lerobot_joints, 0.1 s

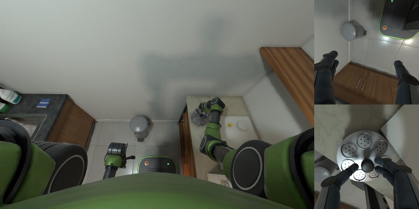R joints 24 15 67 32 -75 98, 528 -385 903, -9 -12 -99, -62 -77 15, 37, tips 0 -27 146, 12 26 147, -12 27 147. L joints -3 -44 125 0 -105 9, 173 231 953, 28 9 -96, -96 -6 -28, 126, tips 0 75 145, 12 -74 147, -12 -74 147. Torso joints 832. Base. Camera 99 0 1821, 50 1 -87, 3 -100 0
{"right_j1.pos": 24.4, "right_j2.pos": 14.6, "right_j3.pos": 67.1, "right_j4.pos": 31.6, "right_j5.pos": -75.2, "right_j6.pos": 97.6, "right_grip.pos": 29, "right_thumb_x.pos": 0.0, "right_thumb_y.pos": -27.4, "right_thumb_z.pos": 145.7, "right_index_x.pos": 11.5, "right_index_y.pos": 26.4, "right_index_z.pos": 146.7, "right_middle_x.pos": -11.5, "right_middle_y.pos": 26.9, "right_middle_z.pos": 146.8, "left_j1.pos": -3.0, "left_j2.pos": -44.1, "left_j3.pos": 124.8, "left_j4.pos": -0.4, "left_j5.pos": -104.6, "left_j6.pos": 8.8, "left_grip.pos": 100, "left_thumb_x.pos": 0.0, "left_thumb_y.pos": 75.2, "left_thumb_z.pos": 145.4, "left_index_x.pos": 11.5, "left_index_y.pos": -74.0, "left_index_z.pos": 146.6, "left_middle_x.pos": -11.5, "left_middle_y.pos": -74.0, "left_middle_z.pos": 146.6, "t1.pos": 832.5, "forward.pos": 0.0, "left.pos": 0.0, "turn_left.pos": 0.0}

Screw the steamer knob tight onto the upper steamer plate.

{"right_j1.pos": 23.0, "right_j2.pos": 18.2, "right_j3.pos": 62.5, "right_j4.pos": 26.8, "right_j5.pos": -92.2, "right_j6.pos": 66.3, "right_grip.pos": 29, "right_thumb_x.pos": 0.0, "right_thumb_y.pos": -27.4, "right_thumb_z.pos": 145.7, "right_index_x.pos": 11.5, "right_index_y.pos": 26.0, "right_index_z.pos": 146.8, "right_middle_x.pos": -11.5, "right_middle_y.pos": 26.8, "right_middle_z.pos": 146.9, "left_j1.pos": -3.0, "left_j2.pos": -44.1, "left_j3.pos": 124.8, "left_j4.pos": -0.4, "left_j5.pos": -104.6, "left_j6.pos": 8.8, "left_grip.pos": 100, "left_thumb_x.pos": 0.0, "left_thumb_y.pos": 75.2, "left_thumb_z.pos": 145.4, "left_index_x.pos": 11.5, "left_index_y.pos": -74.1, "left_index_z.pos": 146.5, "left_middle_x.pos": -11.5, "left_middle_y.pos": -74.1, "left_middle_z.pos": 146.5, "t1.pos": 832.5, "forward.pos": 0.0, "left.pos": 0.0, "turn_left.pos": 0.0}
